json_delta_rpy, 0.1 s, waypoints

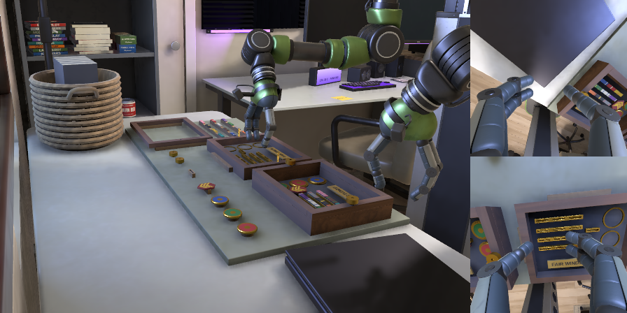R 395 -374 843, 8 -4 -100, -42 -91 1, 50, tips 0 -33 145, 12 35 147, -12 35 147. L 564 66 889, 0 0 -100, 8 -100 0, 47, tips 0 32 145, 12 -32 147, -12 -32 147. Base. Camera 1313 333 1196, -72 -61 -33, -66 75 2

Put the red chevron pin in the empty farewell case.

{"right": {"position": {"x": 93.1, "y": 3.2, "z": -0.1}, "rotation": {"roll": 0.4, "pitch": 0.2, "yaw": 0.0}, "grip": 0.35, "thumb": {"thumb_x": 0.0, "thumb_y": 3.8, "thumb_z": -0.5}, "index": {"index_x": 0.0, "index_y": -5.3, "index_z": -0.1}, "middle": {"middle_x": 0.0, "middle_y": -5.3, "middle_z": -0.1}}, "left": {"position": {"x": -0.2, "y": -0.4, "z": 0.2}, "rotation": {"roll": 0.2, "pitch": -0.3, "yaw": -0.3}, "thumb": {"thumb_x": 0.0, "thumb_y": 0.3, "thumb_z": 0.0}, "index": {"index_x": 0.0, "index_y": -0.1, "index_z": 0.7}, "middle": {"middle_x": 0.0, "middle_y": -0.1, "middle_z": 0.7}}, "base": {"forward": -0.2, "left": -0.3, "turn_left": 0.0}}
